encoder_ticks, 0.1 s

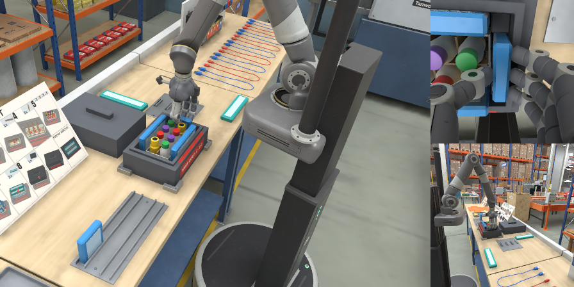R joints -22 24 1 132 -17 28 101, 420 133 123, 1 -6 -100, 22 -97 6, 18, tips 0 -23 176, 30 18 178, 0 18 178, -30 18 178. Torso joints 904. Base. Camera -308 1117 965, 39 -69 -61, -81 -57 12
1797,2326,2057,3555,1860,2365,3201,18,0,-23,176,30,18,178,0,18,178,-30,18,178,904,0,0,2048

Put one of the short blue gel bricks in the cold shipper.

1797,2326,2057,3556,1860,2364,3202,22,0,-25,176,30,21,178,0,21,178,-30,21,178,904,0,0,2048
